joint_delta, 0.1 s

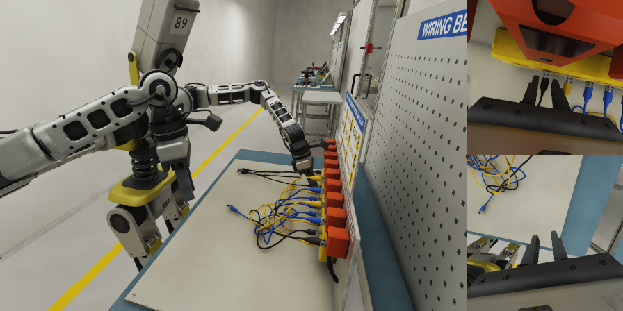R joints 100 88 -71 125 104 -102 14, 328 -348 262, 18 7 -98, 42 -91 1, 24. L joints 97 25 -117 83 -105 55 -114, 588 129 67, 43 0 -90, 0 -100 0, 25. Torso joints 442. Base. Camera 553 -763 530, -27 88 -38, 95 30 0

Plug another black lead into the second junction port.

L500501500503497499503498
